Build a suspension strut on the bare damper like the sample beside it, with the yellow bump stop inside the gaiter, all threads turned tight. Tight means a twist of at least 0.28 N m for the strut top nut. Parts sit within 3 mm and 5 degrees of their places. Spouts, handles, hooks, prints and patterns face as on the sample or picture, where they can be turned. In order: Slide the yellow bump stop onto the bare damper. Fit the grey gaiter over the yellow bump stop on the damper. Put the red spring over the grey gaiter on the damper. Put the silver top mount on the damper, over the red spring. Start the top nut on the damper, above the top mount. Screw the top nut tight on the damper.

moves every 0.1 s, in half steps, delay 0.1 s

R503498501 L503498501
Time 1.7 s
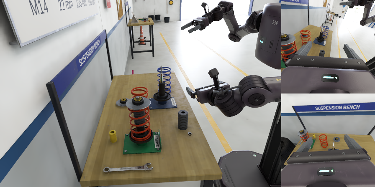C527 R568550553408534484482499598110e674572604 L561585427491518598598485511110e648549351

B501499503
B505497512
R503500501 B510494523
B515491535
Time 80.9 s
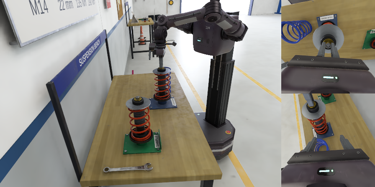C527 R524608601486571431402500520080e552553721 L531608556499600501470500405018e604524537

L503498497498604501500
L503498497499604503500
L503498497499604503500
L503498497499602503500
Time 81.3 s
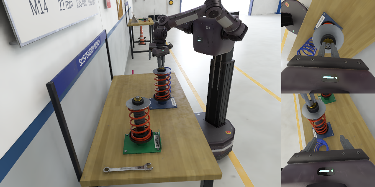C527 R524608601486571431402500520080e551553721 L531608556500600501407500463018e606518541

L503498497499602503500e499496511
L501498496499604503500e498504501
L501498496499604504500e499500503
L501498496499602504500e498500501
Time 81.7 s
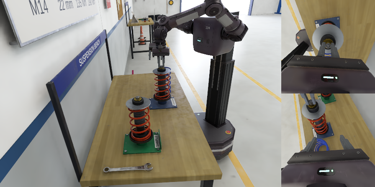C527 R524608601486571431402500520080e551553721 L531608556500600501409500541018e606517543

L501498496499602504500e497504499
L501498496499604504500e499504498
L499498498499604504500e499502498
L499498498499602504500e500500500
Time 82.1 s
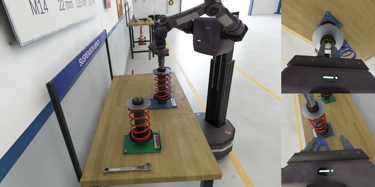C527 R524608601486571431402500520080e551553721 L531608556501600501456500590018e606517543

L499498498499602504500e499502498
L499498498501602504500e499502496
L499498498501604504500e499502498
L499498498499604504500e499502498
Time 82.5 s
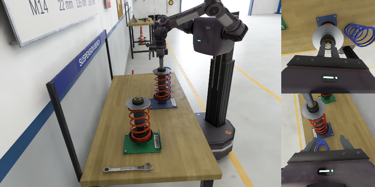C527 R524608601486571431402500520080e551553721 L531608556500600500542500591018e606517543

L500498500501602504500e499504496
L500498500501604504500e499502498
L500498500501604504500e498502501
L500498500501604504500e497504499
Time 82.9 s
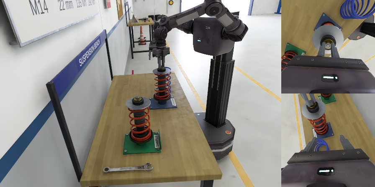C527 R524608601486571431402500520080e551553721 L531608556500600500594500533018e606517544

L500498500501604504500
L502498499501602504500
L502498499501596502500
L503498501501560502500
